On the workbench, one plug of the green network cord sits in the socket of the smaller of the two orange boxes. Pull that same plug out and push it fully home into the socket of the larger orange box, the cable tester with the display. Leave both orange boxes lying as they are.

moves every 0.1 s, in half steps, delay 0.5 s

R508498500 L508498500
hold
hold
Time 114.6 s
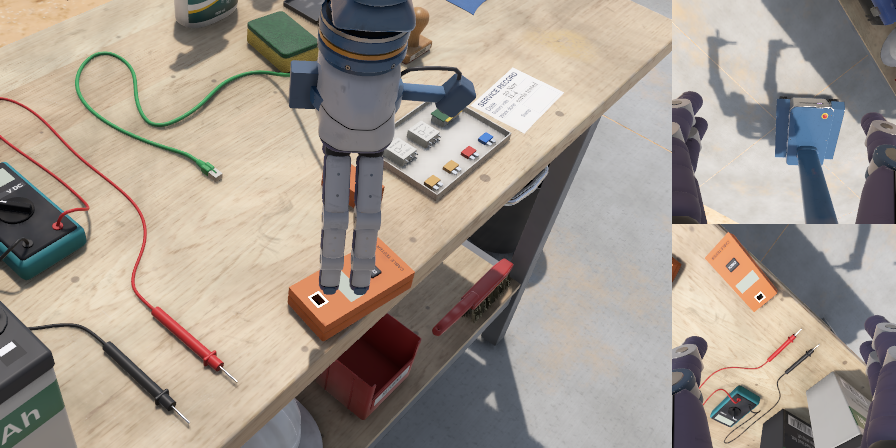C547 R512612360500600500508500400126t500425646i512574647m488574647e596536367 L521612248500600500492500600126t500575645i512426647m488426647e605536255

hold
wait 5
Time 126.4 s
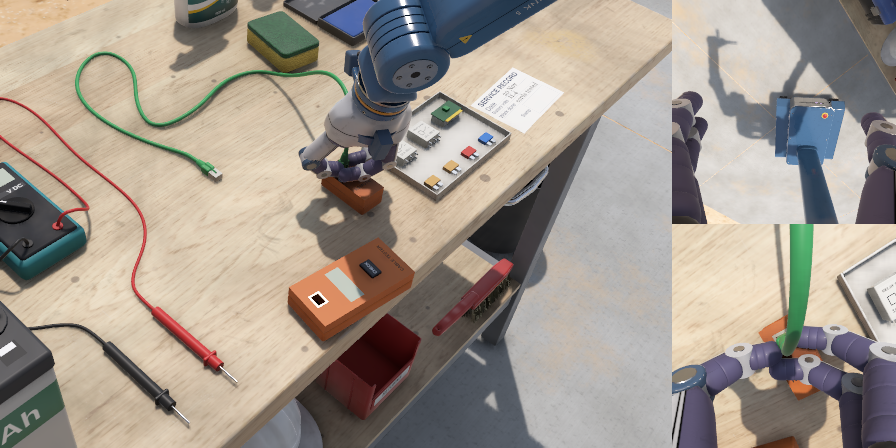C547 R516658420484595527594506535000t500490629i512514633m488496626e593549401 L521611248500600500492500600126t500575645i512426647m488426647e605536255

R507506505523496513500
R507506505520496518500t500521484i500472480m500494497
R507506505519496521500
R507506503519496521500t500521484i500471478m500495498
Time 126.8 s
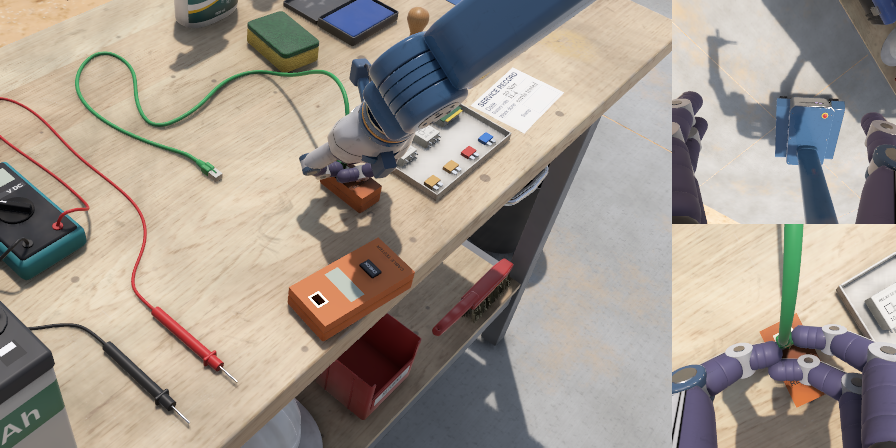C547 R516658420477586545592505538000t500490630i512513633m488495625e591548395 L521611248500600500492500600126t500575645i512426647m488426647e605536255

R507506503517496521500
R506506501517496521500
R506506501517496521500t500522483i500470476m500496499
R507506503517496523500
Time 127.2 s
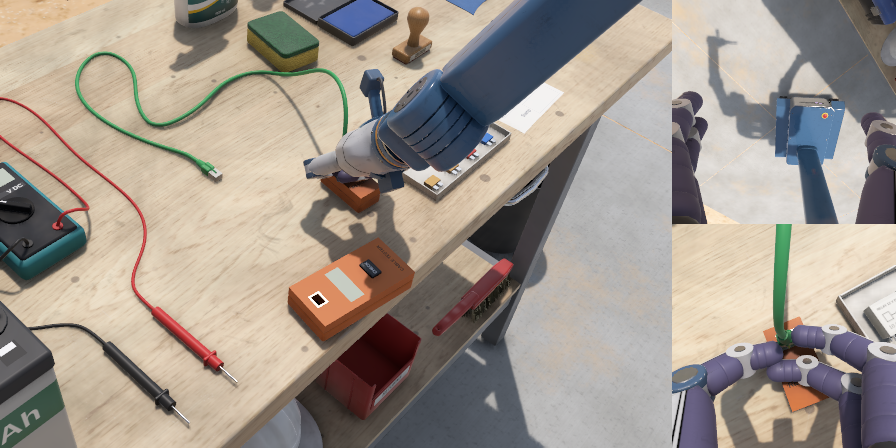C547 R516657421466576556590509542000t500490630i512513634m488494624e590548392 L521611248500600500492500600126t500575645i512426647m488426647e605536255

R507506503519496523500
R507506503519496521500
R505506503517496521500
R505504503514496519500t500523482i500470475m500497500
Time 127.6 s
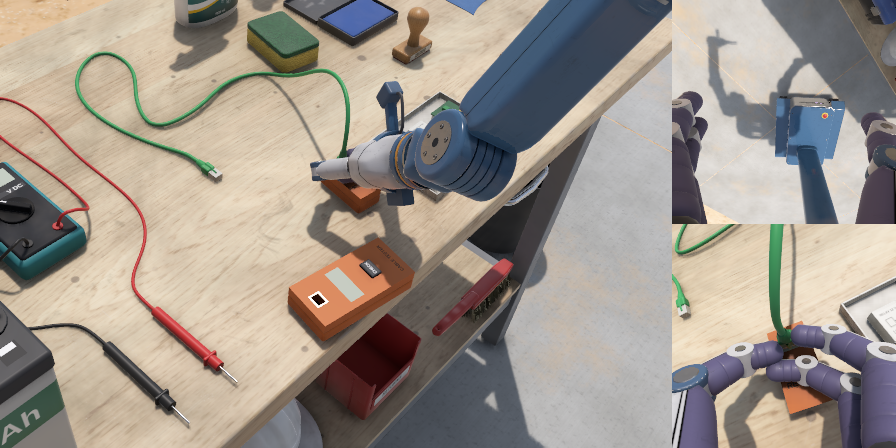C547 R516656420455564562587516546000t500491630i512513634m488494624e589549389 L521611248500600500492500600126t500575645i512426647m488426647e605536255

R505498503511496514500
R503492505
R501484506t500523481i500469474
R503478503i500470475m500492493
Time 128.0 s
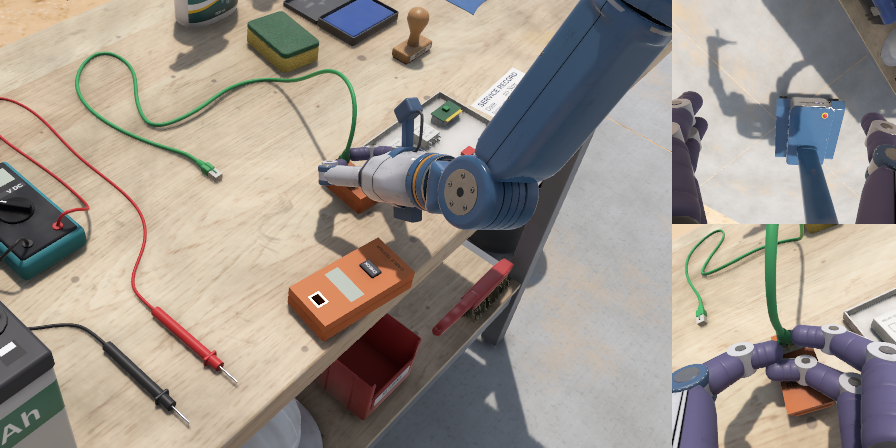C547 R516655420444548568583523552000t500490631i512513634m488493625e587552386 L521611248500600500492500600126t500575645i512426647m488426647e605536255

hold
R507492503
hold
hold
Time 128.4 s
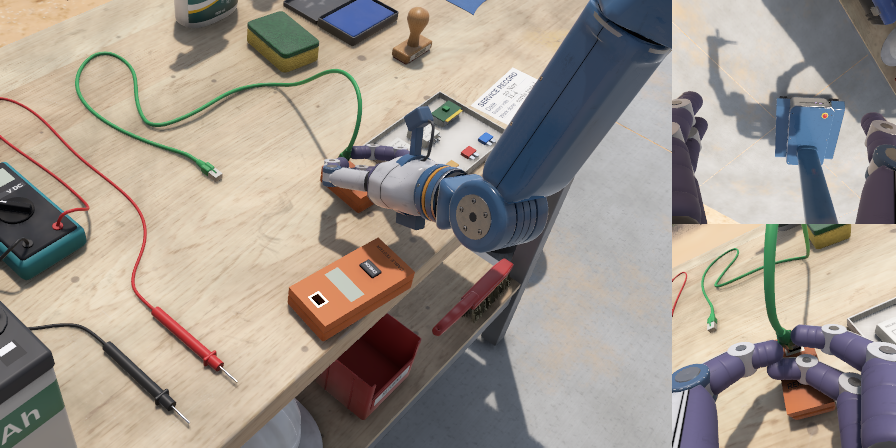C547 R516654420441542568580525554000t500491631i512513634m488494626e586553385 L520611248500600500492500600126t500575645i512426647m488426647e605536255

hold
hold
R506496501
R507496503
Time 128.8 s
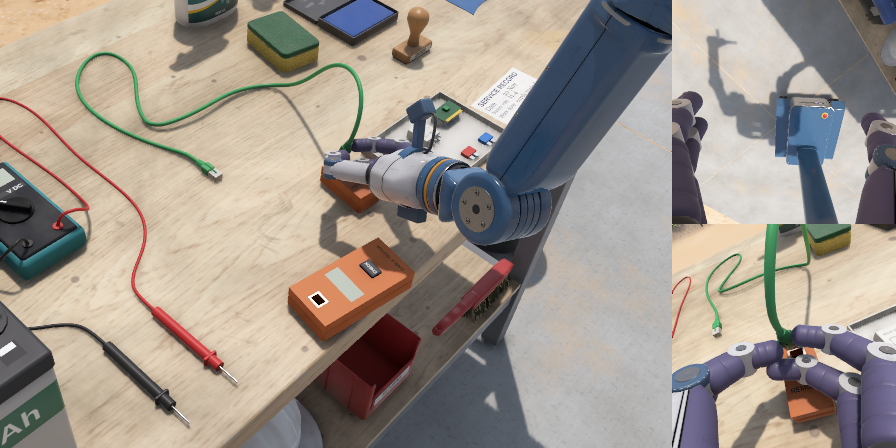C547 R516651420440542569580525554000t500491631i512513634m488494625e587551386 L521611248500600500492500600126t500575645i512426647m488426647e605536255

Rt500522482
hold
hold
hold
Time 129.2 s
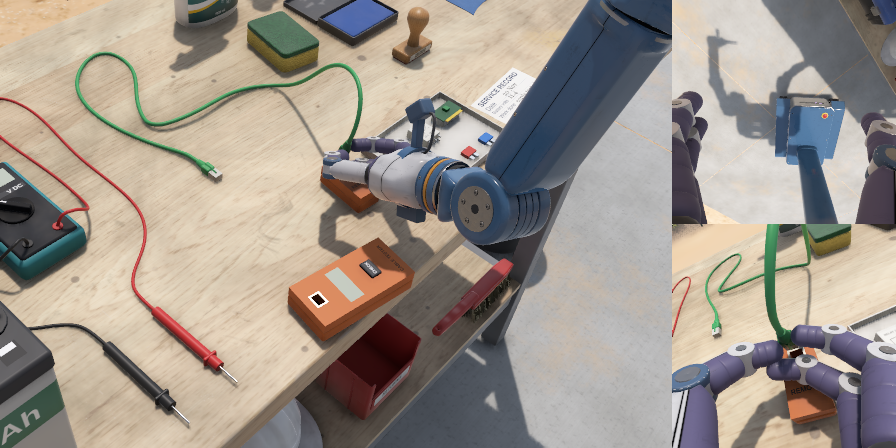C547 R516651420440542569580525554000t500491631i512513634m488494625e587551386 L521611248500600500492500600126t500575645i512426647m488426647e605536255

R506496501497498497500
R506492501496496493500
R502484498491492488500
R498480492488488482500
R496476480485480479500
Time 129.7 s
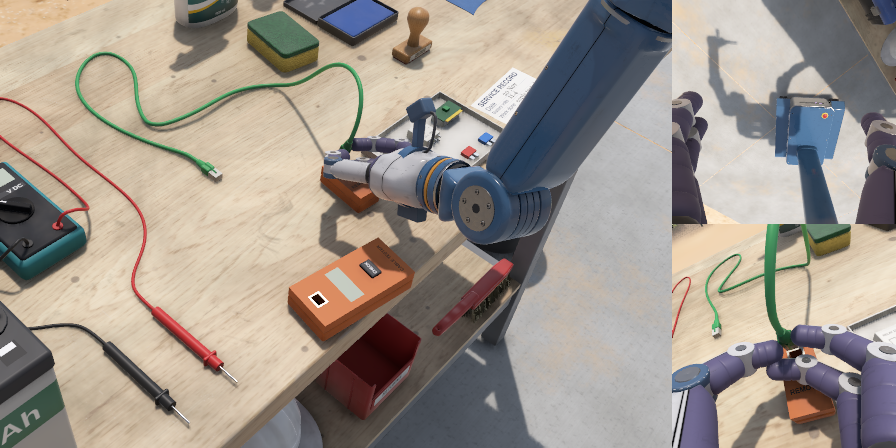C547 R516651420440542569580525554000t500491631i512513634m488494625e587551386 L520611248500600500492500600126t500575645i512426647m488426647e605536255

R492474471485474479500
R489472466488470482500t500522483i500470474
R488474462490468484500
R487478458493468485500
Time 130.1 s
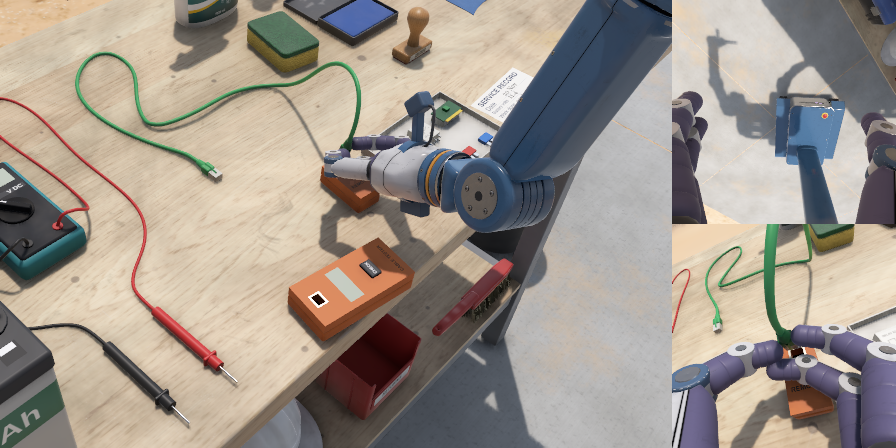C547 R516650419440547565579523556000t500491631i512513634m488494625e589548388 L520611248500600500492500600126t500575645i512426647m488426647e605536255

R489480457493466487500
R493484457495466487500
R495486456495466487500
R497492458498464488500
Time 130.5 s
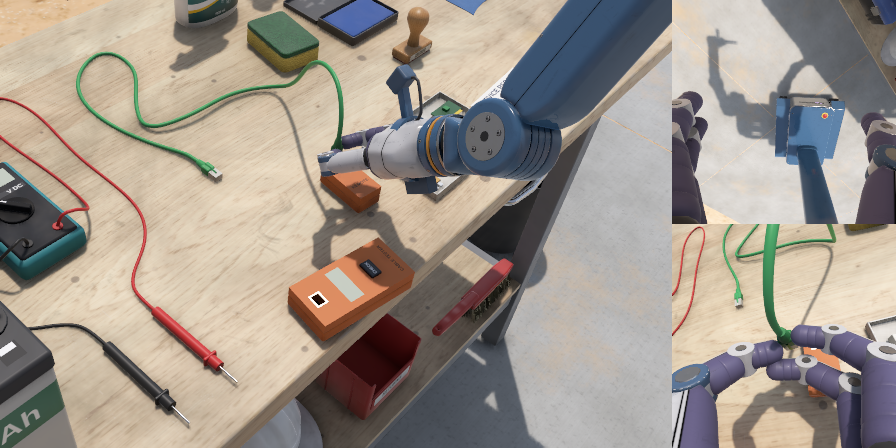C547 R513645412438563546570517570000t500491631i512513634m488494625e598538394 L521611248500600500492500600126t500575645i512426647m488426647e605536255

R499496457498464490500
R503500456496464491500
R507504456496464491500
R512510461496468493500
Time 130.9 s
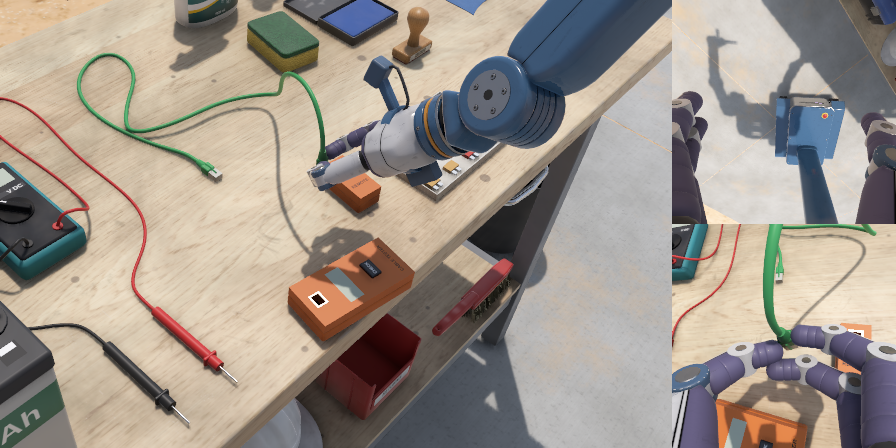C547 R510642403436570530555515583000t500491631i512513634m488494625e601535395 L520611248500600500492500600126t500575645i512426647m488426647e605536255

R517514464496468493500
R518516468497472495500i500469473
R515516472496478499500
R511512477496480501500
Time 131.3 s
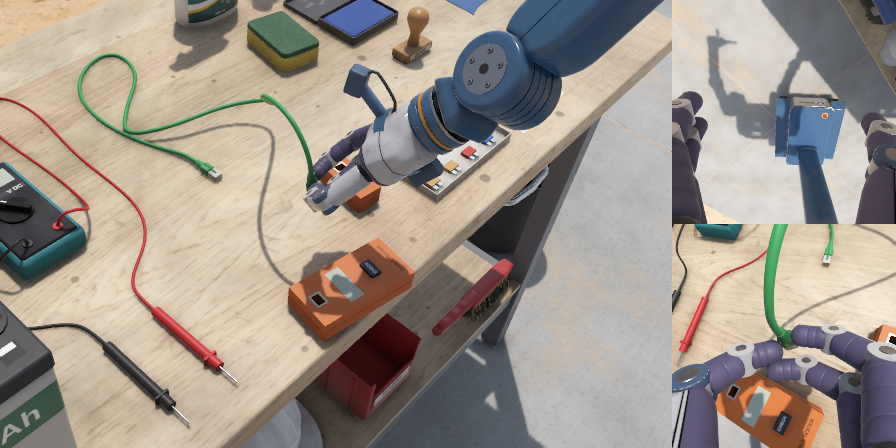C547 R508640391437577509529513595000t500491631i512513634m488494625e603533395 L521611248500600500492500600126t500575645i512426647m488426647e605536255

R508508480498482498500
R512512481497478497500e463534481 Le460552496
R517518474495470497500
R523526473493466497500
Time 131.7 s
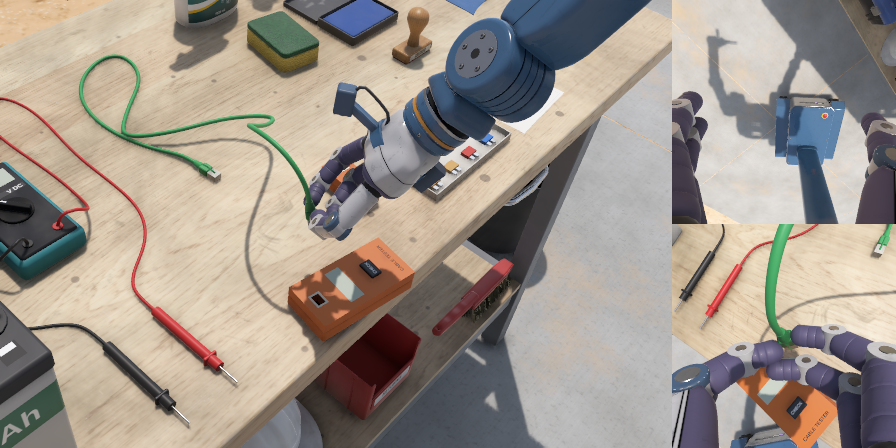C547 R508641383440580493508514599000t500491632i512513634m488494625e602534396 L521611248500600500492500600126t500575645i512426647m488426647e605536255

R511514475490464500500
R512518481488466501500
R512518489488468502500
R509516496489474504500
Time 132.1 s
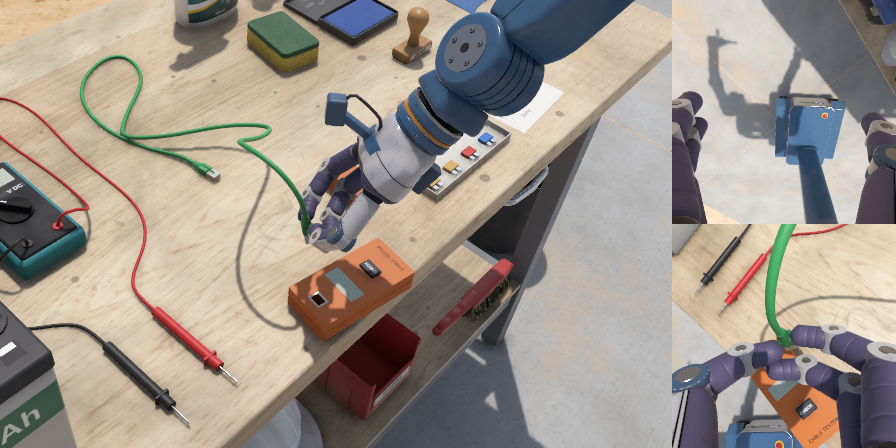C547 R508642379442580484495517598000t500490632i512513634m488494625e601534397 L520611248500600500492500600126t500575645i512426647m488426647e605534255

R508514500491480504500
R507510503493486504500
R505506505497492503500
R505502505498496502500
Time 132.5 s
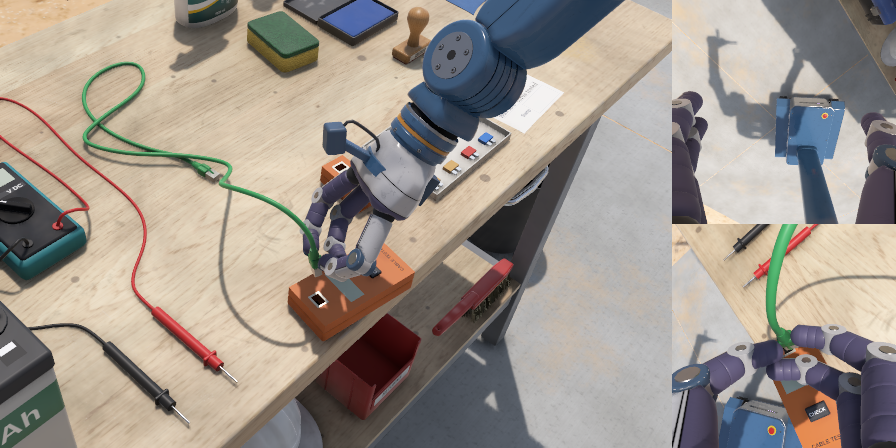C547 R511647373451579462468524592000t500490632i512513634m488494625e599541402 L521611248500600500492500600126t500575645i512426647m488426647e605535255

hold
hold
Rt500522484i500469472
hold
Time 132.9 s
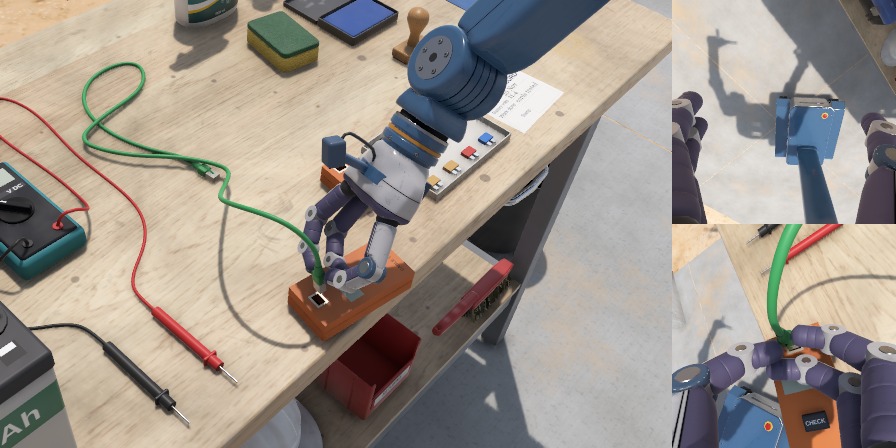C547 R512650372455575452456528585000t500490632i512513634m488494625e597545404 L520611248500600500492500600126t500575645i512426647m488426647e605535255

hold
hold
hold
hold
